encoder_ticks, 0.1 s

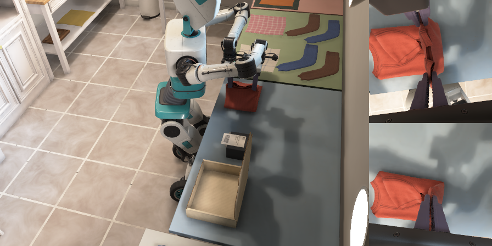R joints 112 24 -110 103 -69 81 87, 405 -90 137, -7 -6 -100, -24 -97 7, 5. L joints 101 5 -91 116 -83 82 -83, 277 -58 137, 3 -8 -100, -24 -97 7, 8. Torso joints 311. Base. Camera 151 -1719 1452, -7 72 -69, 100 3 -7
3327,2321,802,3226,1260,2964,3038,5,3201,2106,1015,3367,1105,2978,1100,8,311,0,0,2048

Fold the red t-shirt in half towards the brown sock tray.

3331,2344,797,3243,1258,2964,3049,3,3200,2091,1017,3356,1105,2978,1087,8,311,0,0,2060
